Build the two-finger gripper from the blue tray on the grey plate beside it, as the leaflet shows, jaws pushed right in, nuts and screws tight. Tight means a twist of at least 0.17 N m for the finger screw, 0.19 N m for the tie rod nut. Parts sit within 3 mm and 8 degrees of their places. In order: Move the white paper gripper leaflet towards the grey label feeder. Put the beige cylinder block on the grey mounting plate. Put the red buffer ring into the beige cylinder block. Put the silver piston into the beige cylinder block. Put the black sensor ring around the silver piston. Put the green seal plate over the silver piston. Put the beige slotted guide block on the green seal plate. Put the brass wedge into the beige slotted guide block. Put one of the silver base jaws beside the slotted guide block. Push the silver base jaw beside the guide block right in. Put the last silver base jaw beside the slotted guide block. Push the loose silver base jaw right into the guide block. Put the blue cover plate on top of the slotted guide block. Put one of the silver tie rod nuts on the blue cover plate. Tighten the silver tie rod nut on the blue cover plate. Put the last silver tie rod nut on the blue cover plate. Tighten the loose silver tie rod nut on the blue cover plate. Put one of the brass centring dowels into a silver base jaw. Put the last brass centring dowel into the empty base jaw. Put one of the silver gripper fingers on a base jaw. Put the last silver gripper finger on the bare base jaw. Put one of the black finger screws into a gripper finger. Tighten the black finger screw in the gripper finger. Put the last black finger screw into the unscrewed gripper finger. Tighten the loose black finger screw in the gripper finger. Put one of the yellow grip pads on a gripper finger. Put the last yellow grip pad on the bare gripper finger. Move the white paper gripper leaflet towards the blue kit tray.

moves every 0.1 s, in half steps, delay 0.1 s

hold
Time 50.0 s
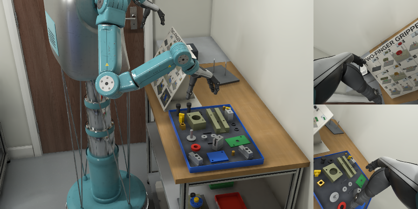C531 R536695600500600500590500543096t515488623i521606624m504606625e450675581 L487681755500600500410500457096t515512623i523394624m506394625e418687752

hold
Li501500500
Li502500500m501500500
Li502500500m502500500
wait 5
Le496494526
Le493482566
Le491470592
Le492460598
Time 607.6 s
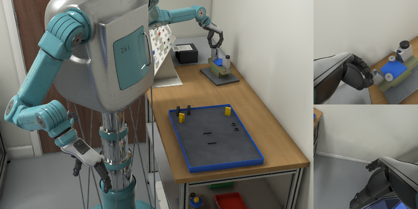C531 R445695476500600500586500449096t515488623i521606624m504606625e382675536 L571717769500600499414499450023t516471624i524434625m506433625e488664722

L502502500500394500500t499502500
L502502500500386500500i500499500
L502500500502382500500
L502500500502380502500t500501500
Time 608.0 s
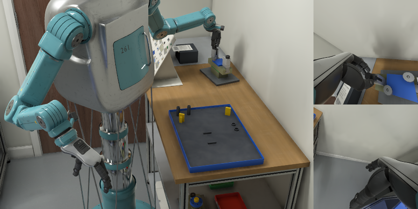C531 R445695476500600500586500449096t515488623i521606624m504606625e382675536 L571717769501600499476500403025t515473624i524433625m506433625e499671712

L502500500500380502500
L500500500500394502500
L498498498501438504500
L496498499499478504500
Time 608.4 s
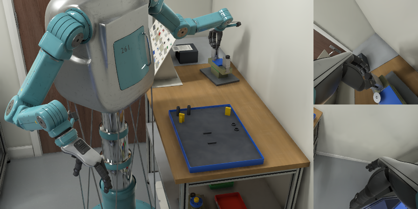C531 R445695476500600500586500449096t515488623i521606624m504606625e382675536 L572716769501600500544500410026t515473624i524433625m506433625e520665707

L496500499
L498500500500500500500
hold
hold
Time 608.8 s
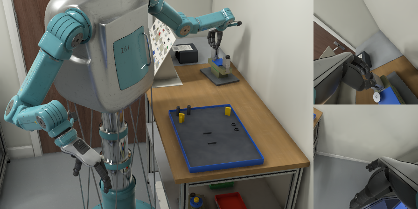C531 R445695476500600500586500449096t515488623i521606624m504606625e382675536 L572716769500600500545500411026t515473624i524433625m506433625e520664707

L500502500500504500500
L500502500500508500500t500496500i500504500m500504500
L500500500500516500500
L500500500500532500500t500496500i500504500m500504500
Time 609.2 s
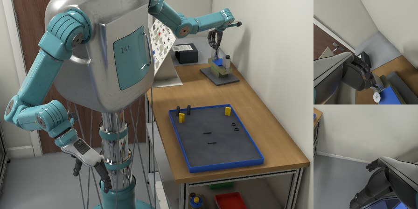C531 R445695476500600500586500449096t515488623i521606624m504606625e382675536 L572716769500600500540500408020t515471624i524436625m506435625e518666707

L500502500498566500500t500499500i500501500m501500500e428530516
L500500500498598500500t500491498i499504499m500504499
L498500500500614500500t502478492i498511496m500511495
L498500500500618500500t504466484i497517493m499517492
